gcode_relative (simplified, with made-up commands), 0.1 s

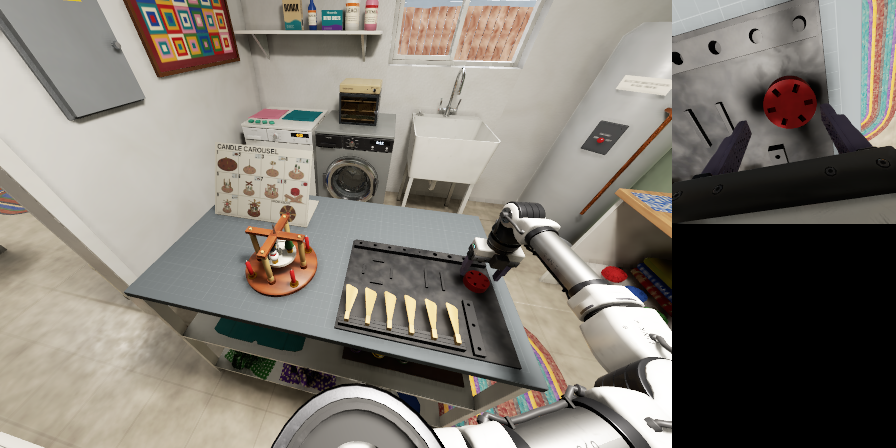R 740 -316 886, 0 1 -100, -1 -100 -1, 82. Base. Camera 252 18 1441, 73 16 -66, 21 -98 0

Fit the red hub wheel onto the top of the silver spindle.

G91 G1 X0.4 Y-0.9 Z-0.9 A-0.1 B-0.1 C0.3 S82.4
